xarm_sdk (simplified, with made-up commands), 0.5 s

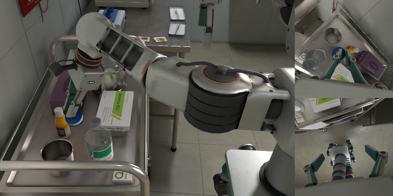R 398 -132 1088, 0 0 -100, 0 -100 0, 144. L 781 86 952, 40 2 -92, 53 -82 22, 15. Camera 512 688 1489, 6 -78 -63, -100 -7 0
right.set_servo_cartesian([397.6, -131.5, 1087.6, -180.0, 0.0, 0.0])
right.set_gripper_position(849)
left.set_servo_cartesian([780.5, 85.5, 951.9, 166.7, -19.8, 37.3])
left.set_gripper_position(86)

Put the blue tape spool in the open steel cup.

right.set_servo_cartesian([397.6, -131.7, 1087.4, -180.0, 0.0, 0.0])
right.set_gripper_position(850)
left.set_servo_cartesian([822.3, 157.6, 927.8, 163.2, -10.3, 49.8])
left.set_gripper_position(71)
